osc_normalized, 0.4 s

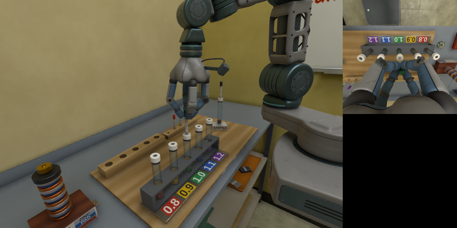R 400 171 238, 5 5 -100, 73 68 7, 11, tips 0 -10 156, 14 0 155, 0 20 157, -14 0 155. Base. Camera 131 575 424, 59 -72 -36, -78 -62 -6

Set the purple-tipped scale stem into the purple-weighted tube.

[0.001, 0.005, -0.001, 0.000, 0.000, 0.000, 0.75, 0.000, -0.033, 0.000, 0.011, 0.000, 0.007, 0.000, -0.007, 0.001, -0.011, 0.000, 0.007, 0.000, 0.000, 0.000]
